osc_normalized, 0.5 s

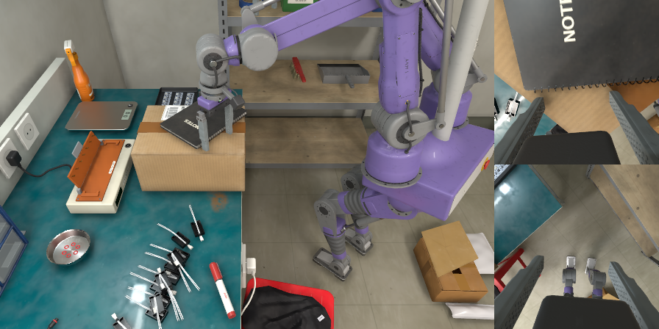R 508 88 321, 0 0 -100, 0 -100 0, 80. L 254 543 166, 0 0 -100, 8 -100 0, 80. Camera -301 997 764, 50 -51 -70, -71 -70 1

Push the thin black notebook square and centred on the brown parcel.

[0.000, 0.000, 0.000, 0.000, 0.000, 0.000, -1.00, 0.223, 0.140, -0.003, 0.000, 0.003, -0.305, -1.00]
